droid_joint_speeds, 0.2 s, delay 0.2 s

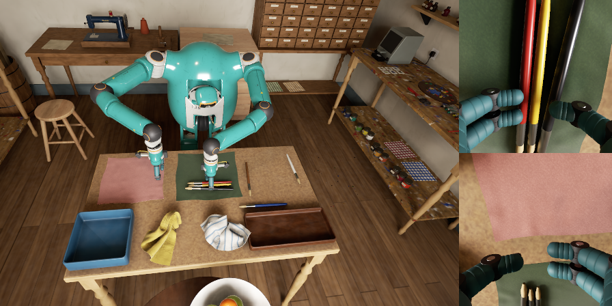R joints 79 60 -74 95 88 -82 -128, 485 -224 85, 0 0 -100, -100 0 0, 24, tips 0 -21 130, 12 20 131, -12 20 131. L joints 83 23 -77 68 -99 80 63, 503 0 20, 0 -2 -100, 100 2 0, 26, tips 0 23 129, 12 -20 130, -12 -20 130. Torso joints 486. Base. Camera 1316 -81 1000, -71 14 -69, 13 99 7

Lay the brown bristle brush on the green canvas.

[0.00, 0.00, 0.00, 0.00, 0.00, 0.00, 0.00, 0.81, 0.000, 0.000, 0.000, 0.000, 0.000, 0.000, 0.000, 0.000, 0.000, 0.02, 0.07, 0.03, 0.09, 0.01, 0.04, 0.19, 0.81, 0.000, 0.000, 0.000, 0.000, 0.000, 0.000, 0.000, 0.000, 0.000, 0.000, 0.000, 0.000, 0.00]
